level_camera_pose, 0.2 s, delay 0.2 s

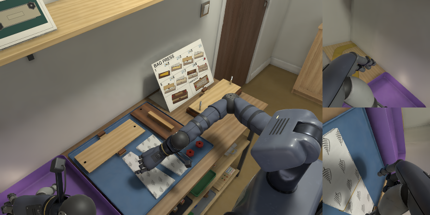R -78 953 647, -43 80 42, -69 1 -72, 64, tips 15 -7 124, 15 100 125, 6 44 74, -10 40 66, -21 40 59. L -335 608 331, -32 65 69, 93 7 36, 96, tips 15 12 123, 21 -106 124, 4 -106 125, -13 -107 122, -28 -104 102. Camera 1029, -1 68 73, 100 1 0
R481738412457580542431501428064t500500500i500500500m500500500r500500500l500500500 L416652333468565569593507536096t500500500i500500500m500500500r500500500l500500500

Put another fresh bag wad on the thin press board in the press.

R480739412457580542430500428064r500500499l500500499
